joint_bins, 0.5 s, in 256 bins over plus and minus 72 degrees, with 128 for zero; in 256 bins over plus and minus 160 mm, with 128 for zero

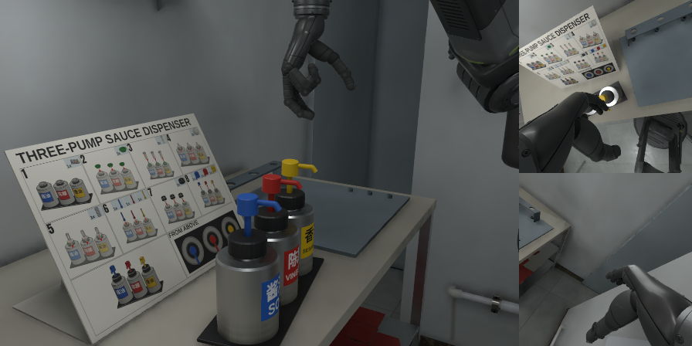R joints -55 145 54 48 138 -65 -31, 629 -316 370, 0 0 -100, 83 56 0, 96, tips 15 -12 123, 21 106 124, 4 106 125, -13 107 122, -28 104 102. L joints 37 133 -28 122 125 -87 67, 191 420 320, -34 -50 -80, -37 -71 60, 70, tips 15 -5 124, 24 -89 125, 7 -89 126, -10 -40 66, -22 -39 59. Torso joints 332. Base. Camera -547 831 421, 90 -35 -27, -36 -93 0

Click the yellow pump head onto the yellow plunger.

128 128 128 128 128 128 128 255 128 128 128 128 128 128 128 128 128 128 128 128 128 128 128 158 125 103 125 128 136 60 186 128 128 128 128 128 128 128 128 128 128 128 128 128 128 128 129 128 128 128
